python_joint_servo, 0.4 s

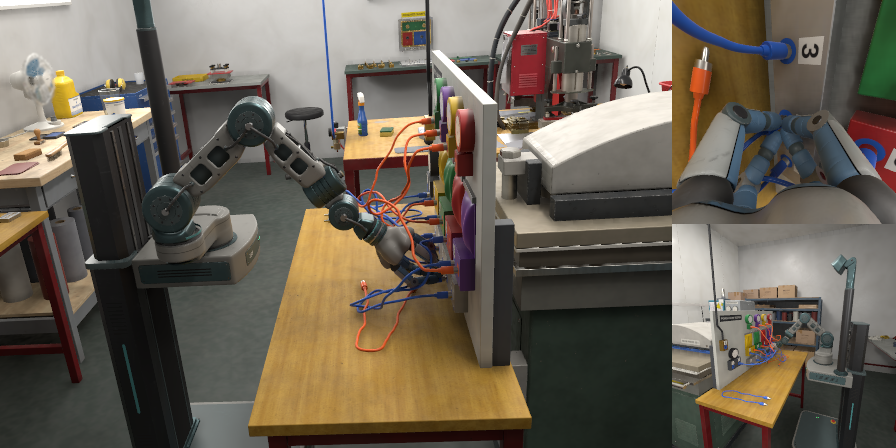R joints 95 -99 42 106 4 -19 49, 636 -144 878, 79 0 -62, 43 -71 56, 5, tips 0 -17 155, 9 0 157, 0 6 157, -16 0 154. Torso joints 580. Base. Camera 523 -1461 1522, -8 93 -36, 100 6 -7
arm.servo_j([1.651, -1.721, 0.735, 1.842, 0.062, -0.336, 0.851])
arm.gripper.move(0.005)
arm.move_thumb(0.000, -0.017, 0.155)
arm.move_index(0.009, 0.000, 0.157)
arm.move_middle(0.000, 0.006, 0.157)
arm.move_ring(-0.016, 0.000, 0.154)
torso.move(0.580)
base.move(0.000, 0.000, 0.000)

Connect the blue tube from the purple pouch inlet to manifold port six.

arm.servo_j([1.623, -1.690, 0.753, 1.798, 0.054, -0.325, 0.846])
arm.gripper.move(0.000)
arm.move_thumb(0.000, 0.013, 0.133)
arm.move_index(-0.038, 0.000, 0.109)
arm.move_middle(0.000, -0.040, 0.109)
arm.move_ring(0.026, 0.000, 0.116)
